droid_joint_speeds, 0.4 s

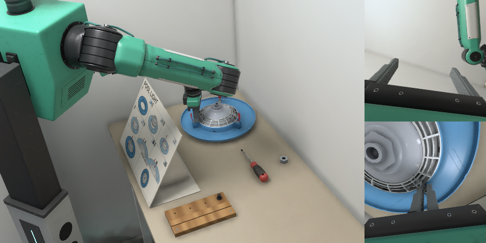R joints 52 40 -87 85 61 -67 -62, 554 -251 48, 0 -1 -100, -93 -37 1, 7. L joints -13 6 -32 129 68 -23 29, 412 -59 407, 57 -78 27, 14 -23 -96, 110. Torso joints 897. Base. Camera -864 -1083 1202, 69 44 -58, 47 -88 -10

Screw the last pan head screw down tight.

[0.08, 0.00, -0.13, 0.00, 0.05, 0.07, -0.96, 0.88, 0.00, 0.00, 0.00, 0.00, 0.00, 0.00, 0.00, 0.00, 0.000, 0.000, 0.000, 0.000]
